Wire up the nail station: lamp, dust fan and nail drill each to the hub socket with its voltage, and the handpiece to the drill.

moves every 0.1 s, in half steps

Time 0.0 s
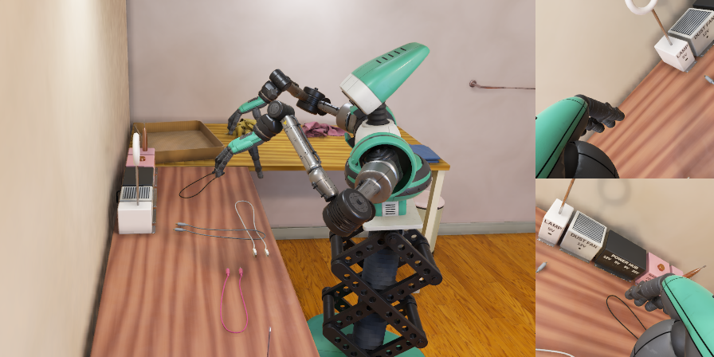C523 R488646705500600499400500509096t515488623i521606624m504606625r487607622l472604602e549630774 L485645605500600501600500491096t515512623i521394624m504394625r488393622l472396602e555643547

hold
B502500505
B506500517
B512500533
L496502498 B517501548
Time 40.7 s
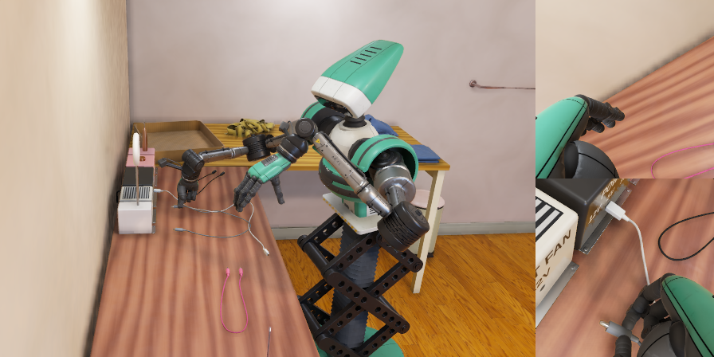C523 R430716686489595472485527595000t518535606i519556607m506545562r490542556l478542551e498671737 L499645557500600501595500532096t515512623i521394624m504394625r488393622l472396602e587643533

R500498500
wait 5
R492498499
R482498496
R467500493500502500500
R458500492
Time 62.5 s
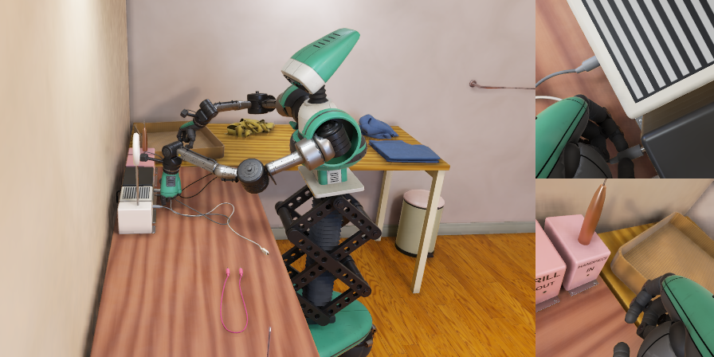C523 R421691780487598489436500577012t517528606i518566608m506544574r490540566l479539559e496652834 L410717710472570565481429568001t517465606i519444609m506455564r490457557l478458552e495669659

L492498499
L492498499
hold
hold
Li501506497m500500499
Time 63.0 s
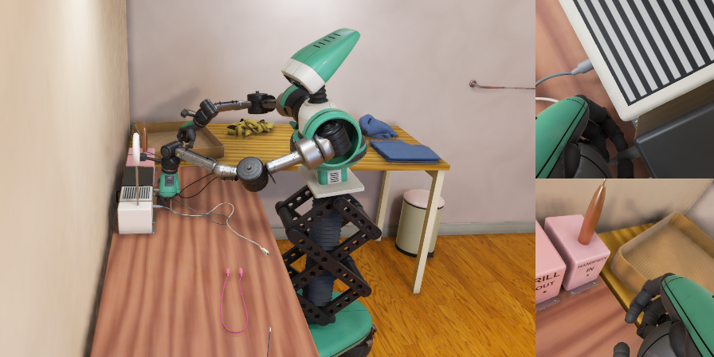C523 R421691780487598489436500577012t517528606i518566608m506544574r490540566l479539559e496652834 L409717710472570565481429568001t517465606i519444609m506455564r490457557l478458552e495668660

Lt501494497i501507496
Lt502491496i502509494
Lt503483490i504516488m500500501r500500501l500500501
Lt505474482i506524480
L499502498500498500500t505471479i506526478r499500500
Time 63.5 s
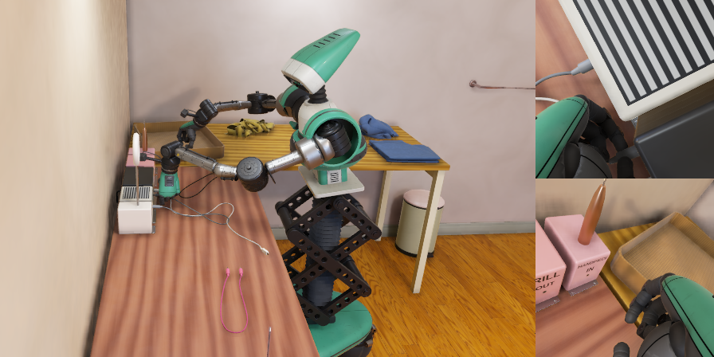C523 R421691780487598489436500577012t517528606i518566608m506544574r490540566l479539559e496652834 L409717711472570565481429568000t517464605i519445607m506455564r490457558l478458552e495668660

L498502497m500500499l500500499
L496500498502498499500t505475483i506524482m500499498r500499498l500500498
L493498498502496499500t504477484i505523483
L492498496500494500500t505475482i506525480
L489500496499494498500t506472478i507527476
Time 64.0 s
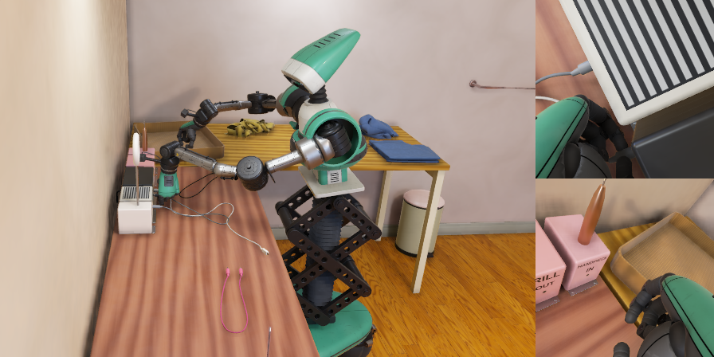C523 R422691780487598489436500577012t517528606i518566608m506544574r490540566l479539559e496652834 L408717710470570564479429567000t516463606i519444608m506454563r490457556l478458551e495667661

L488500497500496497500
L488498497502496499500
L486498496500494500500t508473479
L485498497500494500500
L482498494500494500500
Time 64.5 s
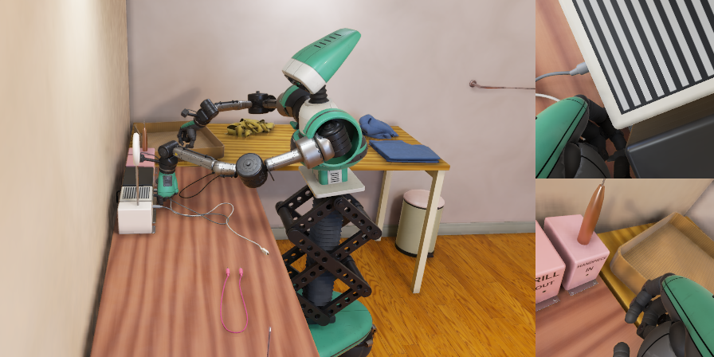C523 R422690780486598489436500577012t517528606i518566608m506544574r490540566l479539559e496652834 L407717710468571563475429566000t514462605i519444608m506454563r490457556l478458551e494666663

L481498495502494499500
hold
hold
hold
L496500498498500501500t508477483i506525480
L503498500t508480486i505522484m500500499r499500499l500499499
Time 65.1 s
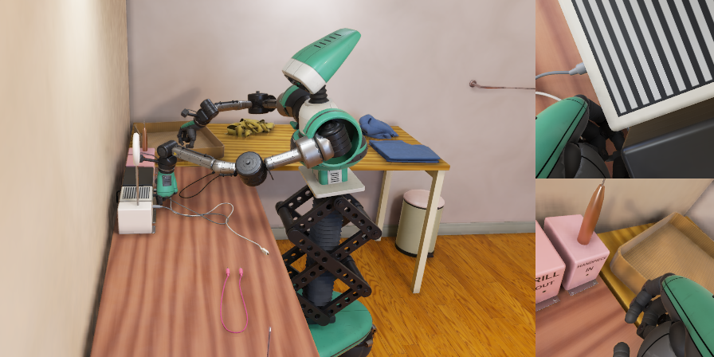C523 R422691780486598489436500577012t517528606i518566608m506544574r490540566l479539559e496652834 L406717710467571563473429565000t513462605i519444608m506454563r490457556l478458551e493665664

L506498501t507484490i504518488m500500498
L507498502t506488493i503514491r500499498
L508498501t504492496i502510495r500499499
L510498503t502495498i501506497
Lt500497499i500502499r500501500
